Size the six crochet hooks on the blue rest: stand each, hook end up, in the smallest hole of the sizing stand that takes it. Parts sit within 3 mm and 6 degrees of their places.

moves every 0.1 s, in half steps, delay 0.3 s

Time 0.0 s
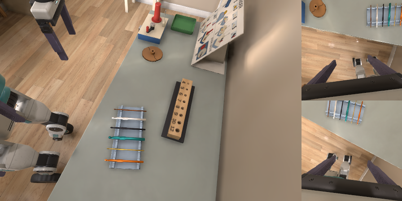C560 R415610277500600500503500400128e397554205 L429609372500600500504500400128e391553436

hold
B504500500
B516500499
B531500499
B544500498
B553500498
B558500498
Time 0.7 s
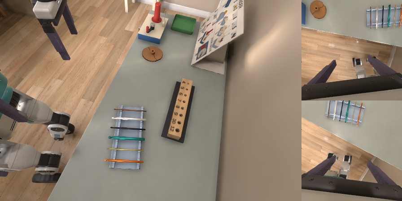C560 R418609277501600500503500400128e399554205 L432609372500600500503500400128e394553436

B557500498
B551500498
B542500498
B529500499
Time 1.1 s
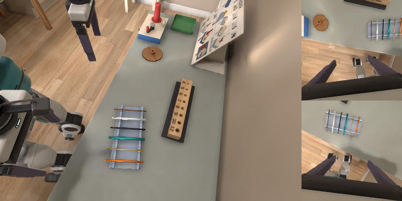C560 R442610277501600500503500400128e421554205 L457609372500600500503500400128e416553436

B514500499
B503500493
B498500478
B498500460
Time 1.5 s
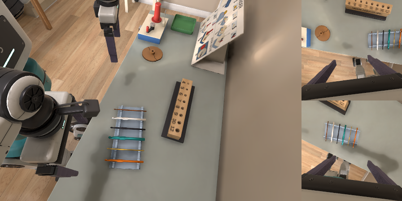C560 R459610277500600500502500400128e439554205 L474610372499600500502500400128e436553436

L503500497 B500500447
R500500498 B501500443
B501500448
R498500500 B501500462
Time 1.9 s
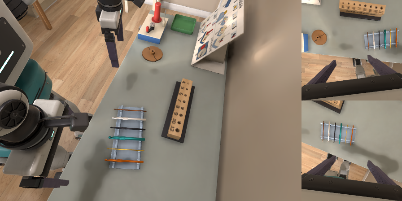C560 R454610270500600500494500400128e432554202 L477609363500600500494500400128e443553432

B500500481
R502500502
L499500504
hold
